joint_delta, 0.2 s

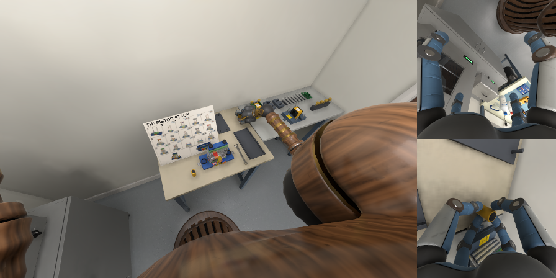R joints 87 44 -86 88 53 -50 31, 738 -563 41, 66 11 -74, 63 -61 47, 30, tips 0 -25 179, 27 0 179, 1 25 180, -25 0 179. L joints 7 110 60 143 -126 -91 -66, 128 525 514, 0 0 -100, 0 -100 0, 195, tips 0 110 179, 110 0 179, 0 -110 179, -110 0 179. Torso joints 477. Base. Head -22 55. Camera 102 -28 851, 53 -22 -82, -38 -93 0

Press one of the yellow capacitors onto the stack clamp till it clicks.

R500500500500500500500501t500498500i495500500m500500498r501500500 B500500500 E500500
